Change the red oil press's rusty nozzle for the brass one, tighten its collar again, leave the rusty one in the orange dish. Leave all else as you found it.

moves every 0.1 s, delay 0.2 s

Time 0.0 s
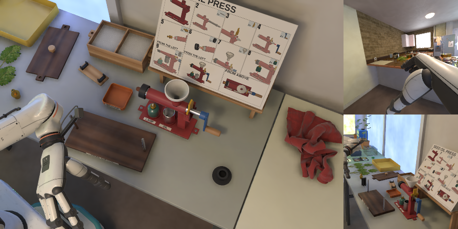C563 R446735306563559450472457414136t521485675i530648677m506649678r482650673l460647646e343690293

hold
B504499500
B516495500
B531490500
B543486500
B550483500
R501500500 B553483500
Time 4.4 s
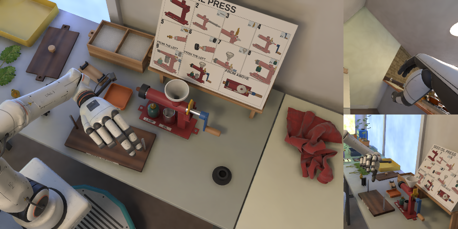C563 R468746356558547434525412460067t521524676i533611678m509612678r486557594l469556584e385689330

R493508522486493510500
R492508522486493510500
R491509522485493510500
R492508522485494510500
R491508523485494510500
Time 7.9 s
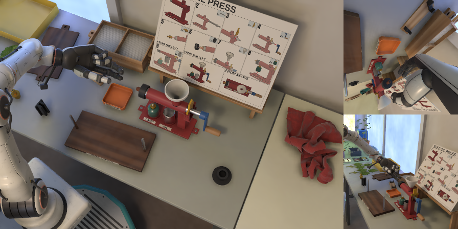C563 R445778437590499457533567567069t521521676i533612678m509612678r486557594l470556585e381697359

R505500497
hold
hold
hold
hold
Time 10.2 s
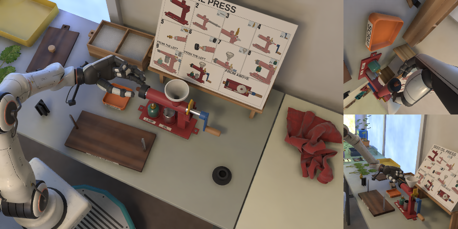C563 R466784429591501458540528587066t521523676i534610678m509610678r486557594l470556585e386696356

R510500494506500496500
R505500496503500498500
R502499498
R501499498
hold
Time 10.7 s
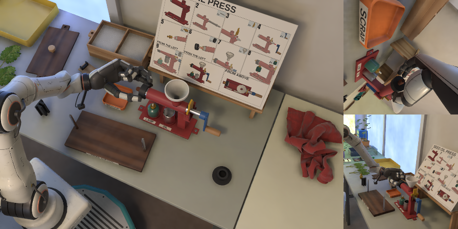C563 R471784427591500457542517589066t521523676i534610678m509610678r486557594l470556585e388696357

hold
R498499499500499500500t500503500i500497500m500498500
R496499498t500509500i500492500m500492500
Rt500512500i500488500m500488500
Rt500511500i500488500m500488500
Rt500502500i500499500m500500499r500500499l500500499
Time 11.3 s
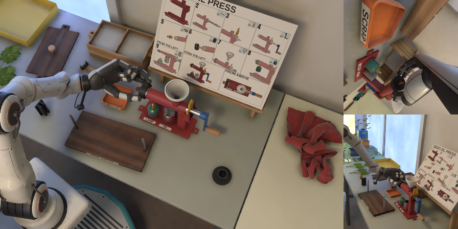C563 R470784426591500458541518589051t521530677i534602678m509603678r486557594l470556585e388696357

Rt501515496i499494498m500497498r500501497l500500497
Rt503530491i498487496m500490495r500500496l501500496
R501500499501500500500t503537488i498483495m499485495r500500496l501501496
R500500500r500500496l501501496
Rt504538488i498480495m499484495r500500496l501501496
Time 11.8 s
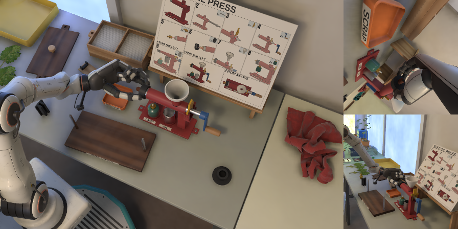C563 R470784426591500458541517589044t521534676i534600678m509599676r486557590l470556581e388696356

Rm500484495r500501496l501501497
Rr500501496l500501497
R500500500499500500500
R500500500492500504500i497480495r499501496l500501497
R500500500483500508500
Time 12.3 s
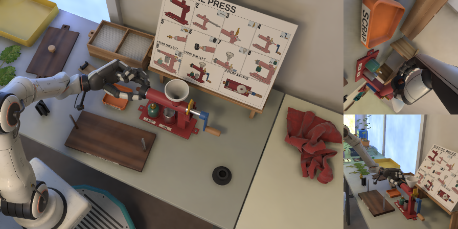C563 R470784426591500458541517589044t521534676i534600678m508598676r486558584l470558576e388696357

R500500500475499513500t505538488r499501497l500501497
R499500500470499515500
R499499500469500516500r500502498
R499500500470500516500
R499500500470500516500
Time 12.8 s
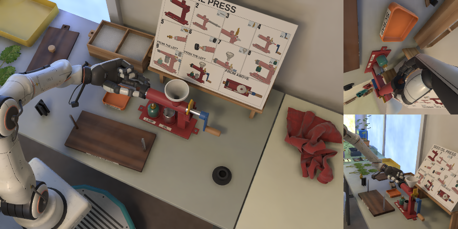C563 R470784426591499458533564569044t521534676i534600678m508598677r486559580l469559573e388695354

R499500500470501516500
R499500500470501516500
R499500500469500516500
R498500500467500516500
R498500500466501516500
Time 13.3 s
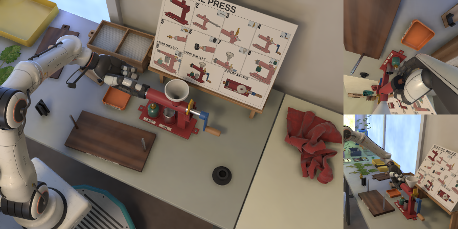C563 R471784426591500459509598520044t522534676i534600678m508598677r486560580l469559572e391699363

R498499500466501516500
R498499500467501515500
R498499500466501515500
R498500500471501513500
R498500499479501508500t503534490i498481495m500486495r500501499
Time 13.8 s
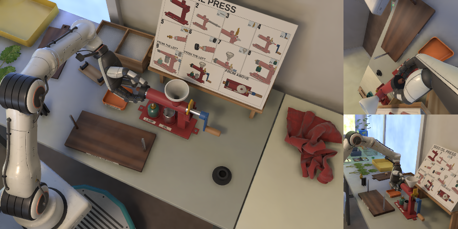C563 R471784426591501459479588457044t522534676i534600678m508598677r486560580l469559572e397712381

R498499499488501504500t500516497i499491498m500494498
Rt499500500i500501500m500501500r500499500
R498499499504501496500t500499500r500499500
R498499499511501493500t500499500i500502500m500502500
R499498499520500489500t500499500i500502500m500502500
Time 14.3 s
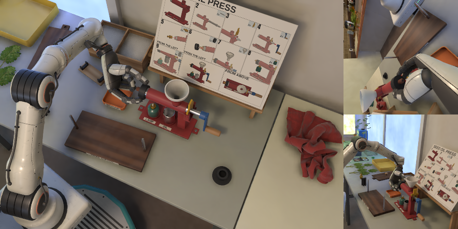C563 R470785426591501458473577442048t522532677i534602678m509600677r486560580l469559572e399717386

R500498498528500486500t500497500i500504500m500504500
R499498497533500485500t500493500i499506500m500507500r500499506l501498505
R500499498535500484500t500494500i499503500r500499505l500498505
R500499498536499484500t500497500m500503501r500498510l501498508
R500499498535499485500
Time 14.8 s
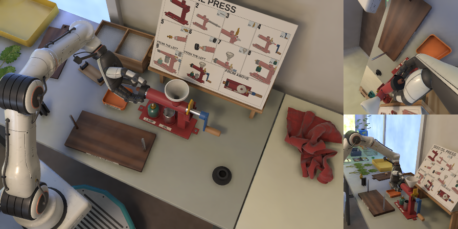C563 R470784426590499457496599489061t522525677i534608678m509607677r486559584l469557576e394705373

R499498498534499485500r500499506l501499506
R500499498533499485500
R500499498532499485500r500500503
R500499498532499485500l500500501
R500499498531499485500
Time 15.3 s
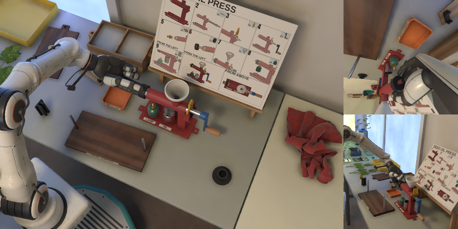C563 R470784426590499457524584549061t522525677i533607678m509607678r486557592l470556584e389696358

R500499498532499485500
R500499498532499485500
R500499498529499485500t500505500i500495500m500494500
R500500499525500487500t500511500i500490500
R500500500517500491500i500495500m500494500
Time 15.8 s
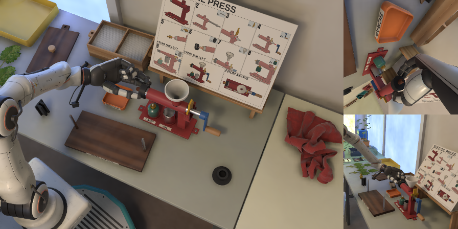C563 R470784426591501458539534585059t522526677i533606678m509606678r486557594l470556584e387695354

Rt500504500i500495500m500494500
R501499499497500500500t501511498i499495499m500494498r500500499l501500499
R501499499488500505500t503526494i499487497m500489496r500500496l501501496
R500499499481500509500t504537489i498482495m500485494
R500499499474499513500t503534490i498484496m500486495r500500496l501501496
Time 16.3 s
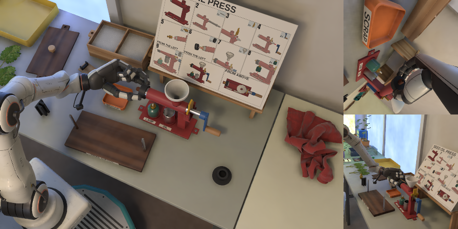C563 R470784426591500458541526588045t522532677i533599678m508599678r486557592l470556583e388695356

R500500499470499515500t502534490i498482496m500484495r499500496l501501497
R500499500469500516500t502531491i498483496m500485495r499500496l500501497
R500499500469500516500t502528493i498484497m500487496r500501496l500500497
R499499500470500516500t502525494i498486497m500488497r500501496l500501497
R499499500470500515500t502522495i498488497m500490497r500501496l500501497
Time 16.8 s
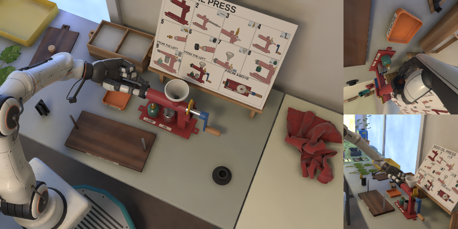C563 R470784426591499458527577558044t522533677i534599678m509598678r486557586l470558577e389695355

R500499500470500515500t501520495i498489497m500491497r500501496l500501497
R499499500468501516500t501517497i498491498m500493498l500501497
R499499500466501516500t500515497i499491498m500494498r499502498
R499499500466500516500t500516497m500493498
R499499499466500516500r499502499
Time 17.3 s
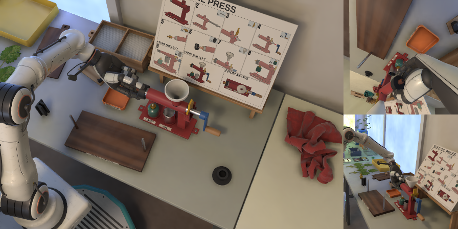C563 R470784426591500459500600502045t523533677i534599678m509599678r486559580l469559572e393702368

R499499499466501515500r500502499
R499499500467501514500
R499499500474501511500
R499499500482501506500t499515497i498491498
R499499499491501502500t499514497
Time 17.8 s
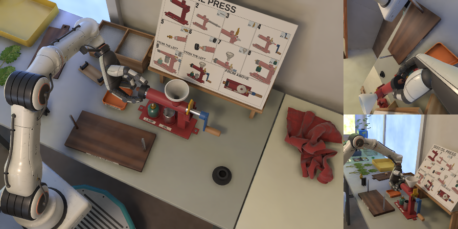C563 R470784426591502459474580447045t523533677i535600678m509599678r486561579l469559572e398715384

R499499499
Rm500493498
hold
Rt499510498i499494499m500495498
Rt500503500i500498500m500499500
R499499499501500498500t500499500i500501500m500501500
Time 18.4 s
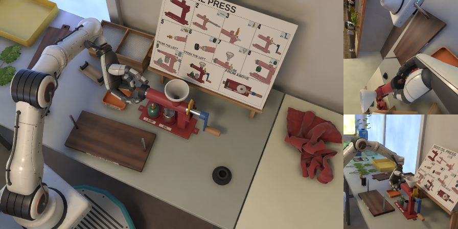C563 R470785426591501458472575441046t523532677i534600678m509599678r486561579l469559572e399718386

R499500499507500495500t500499500i500501500m500501500
R499499499515500492500t500499500i500502500m500502500
R500498498524500489500t500498500i500502500m500503500
R500498498530500486500t500495500i500506500m500507500r500499502l500499502
R500499498534500484500t499494499m500506499r500498506l501498505
R500499498535499484500t499496499r500495507l502496506
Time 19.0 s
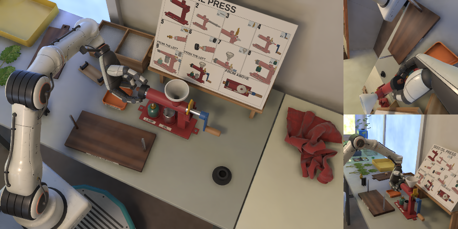C563 R470785427591499458484591463052t523529677i534603679m509602679r486561579l469559572e396710379

R500498498534499485500t499499500i499501500r500498508l501498507
R500498498535499485500r500500505
R500499498533499485500t500501500r500501505l500500505
R500499497533499485500t500501500r500500503l500500502
R500499498532499486500r500500503l500500503
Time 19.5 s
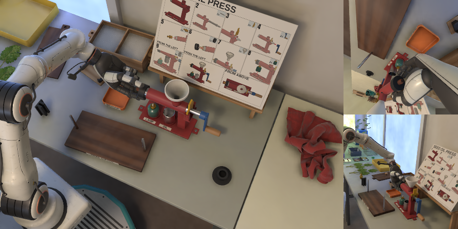C563 R470785427590499457513596526062t521525677i534608679m509607678r486558590l469556581e390698362

R500499498531499485500r500499502l501500502
R500499498530499485500
R500499498532499484500
R500499498531499484500t500502500i500497499m500499500
R500499499527499486500t500507500i500493499m500493500
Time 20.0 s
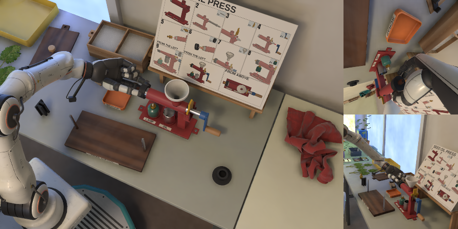C563 R470784426590500457535558574061t522525677i533608679m509607678r486557594l470556585e388695354

R500499499522500489500t500505500i500494500m500490500
R501499498513500493500t500505500i500496500m500495500
Rt500504500i500496500m500501500
R500500498493500502500t501510498i500495499m500495498r500500499l500500499
R500500499485500506500t502524494i499489497m499488496r500500496l500500496
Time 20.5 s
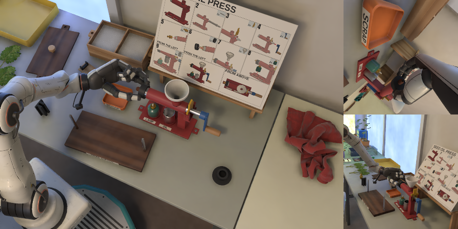C563 R470784426591501458541517590049t521531677i533601678m509601678r486557594l470556585e388696356

R500499499477500511500t503537488i498482495m499481493l501500496
R500499500471500514500t503537489m499481494r500500496l501501496
R499499500469500516500t503538488i498481496m500480494r500500496l501501496
R499499500469500516500m500481494r500500496
R499499500470500516500t502534489i498484496m500483494r500501496l500501497
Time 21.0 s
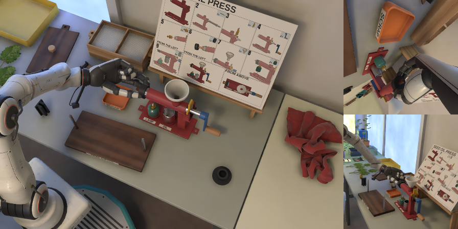C563 R470784426591499458535556575044t522534676i534598677m508599677r486557589l470556580e388695354

R499499500469500516500t502531491i498486496m500485495r500501496l500501497
R499499500469500516500t501525493i498489497m500488496r499501496l500501497
R499500500469500515500t501522495i498491498m500489497r499501496l500501497
R499500500468501516500t500520495m500490497l500501497
R499500500467501516500i499492498r500502498l500501498
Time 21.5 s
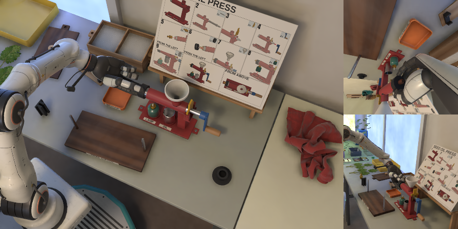C563 R470784426591500459512595528044t522533676i534598678m509599678r486558582l470558575e391699363

R499500500466501516500t500521495i499491498l500501499
R499500500465500515500t500523495i499490498m500489497r500502499
R499500500465500515500t500525494i498489498m500488496r499502499
R499500500471501513500t500526494
R499500500478501509500t500525494
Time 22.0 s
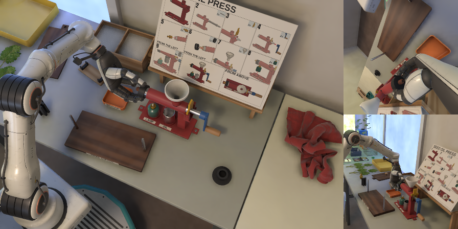C563 R470784426591501460483592465045t523533676i534598678m509599678r486560580l469559572e397711380

R499500500486501505500t499513497i499494498m500494498
Rt499500500i500499500m500499500r500499500
R499500500502501497500t499499500i500501500m500501500
R499500499509501493500t499499500i500501500m500502500
R499499499517500490500t499499500i500502500m500502500
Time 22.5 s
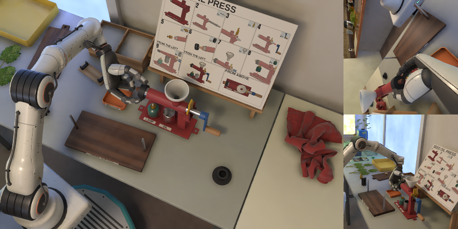C563 R470785426591502458472576441047t524531677i534599678m509599678r485560580l469560572e398717386

R499498498526500487500t500498500i500502500m500503500
R499498498533500484500t500494500i500507500m500507500r500499505l501497503
R500499498535500484500t499494500l500498503
R500499498536499484500t499497500i499504500r501496506l501498508
R500498497535499485500t499500500r500499508l501499505
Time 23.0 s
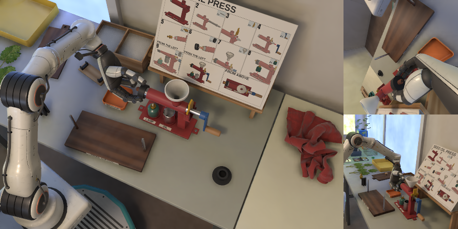C563 R469785427591498458492598479058t523526677i534605678m509605678r486559582l469558574e394706374

R500498497534499485500
R500498498533499485500r500501505l500500502
R500499498532499485500r500500503l500500502
R500499498532499485500t500501500l500500502
R500499498531499486500l501500502
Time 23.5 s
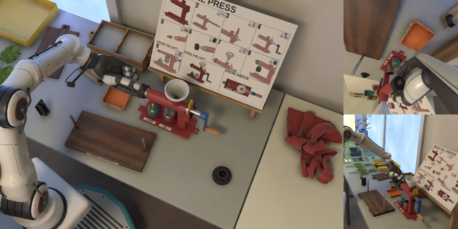C563 R469784427590499457520589542062t522525677i533608678m509608678r486557592l469556581e389697358

R500499498531499485500r500500501l501500502
R500499498531499484500
R500499499530499485500t500504500i500496500m500496500l500499502
R501499499526500487500t500510500i500490500m500490500
R501499499518500490500t500506499i500497499m500497499r500500499l501500500
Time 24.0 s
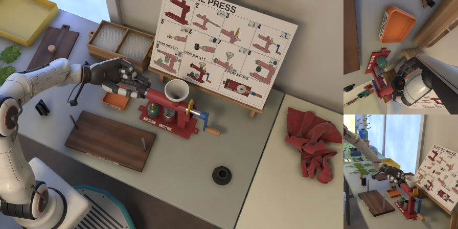C563 R469784426591501458538542583061t522526677i533608678m509608678r486557594l470556584e387695354

R500499498509500494500t499500500i500499500m500499500r499500500l501500500
R500499499500500499500t500498500i500496500m500499500
R500500499490500504500t501514497i500492499m500491498r500500498l500500499
R500499499482500508500t502530493i499485497m499485496r500500496l501500496
R500499498474500512500t504540488i498482495m499481493
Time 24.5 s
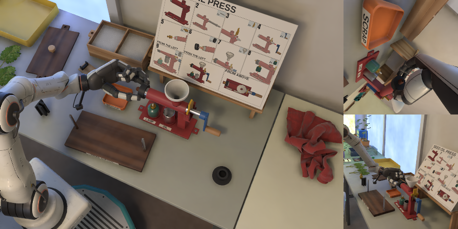C563 R469785426591501458541521589049t521530677i533600678m509602678r485557594l470555585e387696356

R499499499470500515500i498482495r500500496l501501496
R500499500469500516500i498481495m500480493r500500496l501501496
R500499500470500516500t503535490i498482496m500482494r500501496
R499499500470500516500t502533491i498484496m500483495r500501496l500501497
R499500500469500516500t502530492i498486496m500485495r500501496l500501497
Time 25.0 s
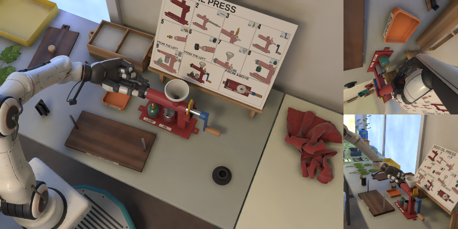C563 R469784426591499458530571564044t522533676i534598678m509599678r486557587l470557578e388695355

R499500500470500515500t501525494i498488497m500488496r500501496l500501497
R499500500468500516500t501522495i498490498m500489497r500501496l500501497
R499500500467500516500t501519496i499492498m500491497
R499500500466500516500r499502498l500501498
R499500500466501516500t500518496i499492498l500501499
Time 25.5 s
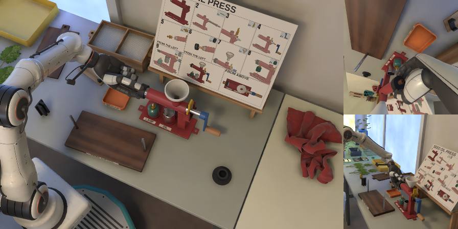C563 R469784426591500459505599511045t522532677i534598678m509599678r486558581l469558574e392702368

R499500500466501516500r499502499
R499500500467501515500t499520496i498491498r500502499
R499500500473501512500t499521495m499490497
R499500500480501508500t499522495i498490498
R499501499489501503500
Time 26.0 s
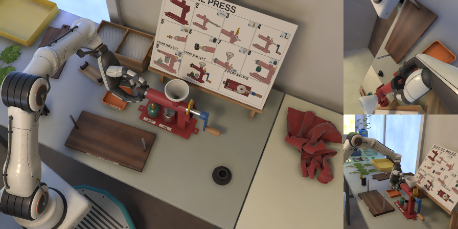C563 R469785426591502459477584451045t523532677i534598678m509599678r486561579l469559572e398715384

R499501499496501500500
hold
hold
R499500500t499512498i499494499m500494498
R499500500501500498500t500501500i500499500m500499500
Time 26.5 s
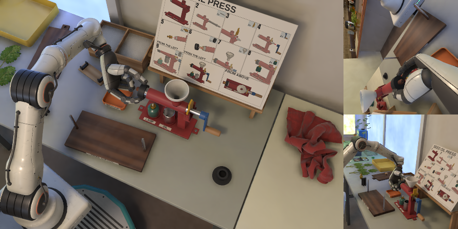C563 R469785426591501458472575440045t523532677i534598678m509599678r486561579l469559572e399718386

R499500500507500496500t500499500i500501500m500501500
R499499499514500493500t500499500i500502500m500502500
R500498498523500489500t499499500i500502500m500503500
R500498498530500486500t500498500i500502500m500503500
R499498498534500484500t499494500i499507500m500507500r500499502l500499502
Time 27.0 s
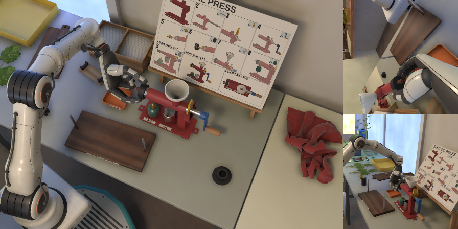C563 R469785427591500458480588457050t523530677i534601678m509601678r486561579l469559572e397713382

R499499498535500484500m500505500r500497509l501497507
R500499498534499485500t499498500i500504500r500499507l501498505
R501499498534499485500r500499504l501498507
R500498497534499485500r500497505l501499506
R500498497533499485500r500497505
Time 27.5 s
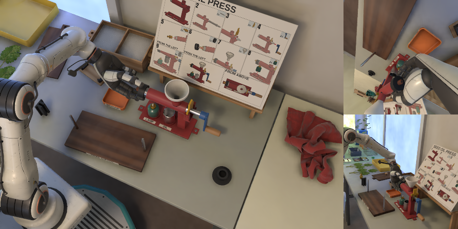C563 R469785427591499457509598518061t522525677i534608678m509607678r486559587l469557579e391700365

R500499498532499485500t499500500
R500499498531499485500r500501502l501500501
R500499498531499485500r500501502
R501499498531499485500r500501502
R501499498531499484500t500502500i500498500m500498500
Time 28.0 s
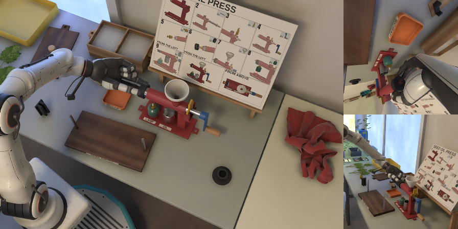C563 R469784426591500458532564570061t521525677i534608678m509607678r486557592l470556584e388695354

R500499499528500486500t500506500i500494500m500494500
R500500499523500488500i500494500
R500499499514500492500t500505500i500494500m500494500
Rt500505500i500494500m500495500
R500499499494500501500t500502499i500498499m500498499
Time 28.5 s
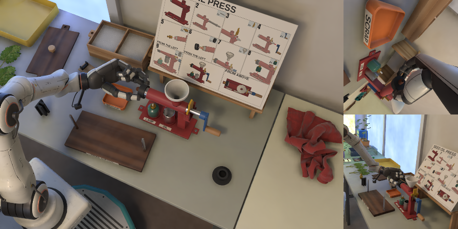C563 R469785426591501458541518589050t521530677i534601678m509602679r486557594l470556584e387696356

R500499499485500506500t501517496i499492498m500491497r500500498l500500498
R500499498478500511500t502530491i498486496m499486494r500500496l500500496
R500499499472499514500t502535490i498484496m499483494r500500496l501500496
R499499500469499516500t502534490i498483496m499482494r500500496l501501496
R499499500470500516500r500500496l501501496
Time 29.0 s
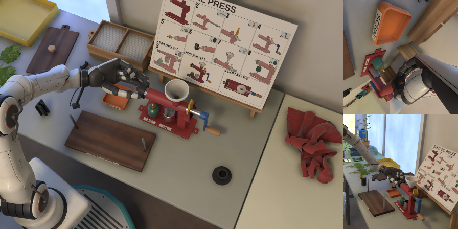C563 R469785426591499458536550578044t522533676i534598678m508600678r486557590l470556581e387695354

R499499500470500515500t502532491i498484496m500484494r500501496
R499499500470500515500t501530492i498486497m500485495r500501496l500501497
R499499501469500516500t501527493i498487497m500486495r499501496l500501497
R499499501469500516500t501525494i499488498m500487496r499501496l500501497
R499500501468500515500t500523495i499490498m500489497l500501497
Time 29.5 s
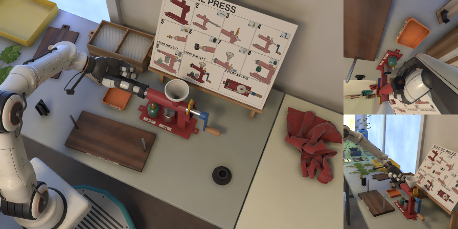C563 R469784426591500459516593534044t522533676i534598678m508599678r486558584l470558575e390698360

R499500501467501516500t500522495r500502498l500501498
R499500501466501516500t499520496i498491498m500490497r500502498
R499500501466500516500t499518496i499492498m500491497l500501499
R499500501466500515500t498517496i499493498m500492497r499502499
R499500501470501513500t498516496m500493497
